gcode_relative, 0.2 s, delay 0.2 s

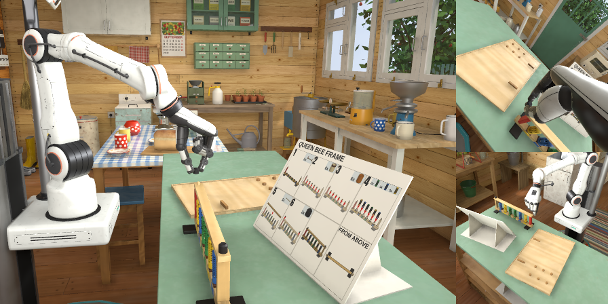R 461 -133 182, 0 2 -100, 94 33 0, 3, tips 22 49 177, 23 84 178, 9 64 89, -14 61 80, -31 59 72. Base. Camera 386 -1229 486, 15 96 -23, 99 -15 1

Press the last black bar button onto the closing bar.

G91 G1 X1.7 Y-8.6 Z-5.5 A-0.1 B-0.5 C-1.6 S0.0
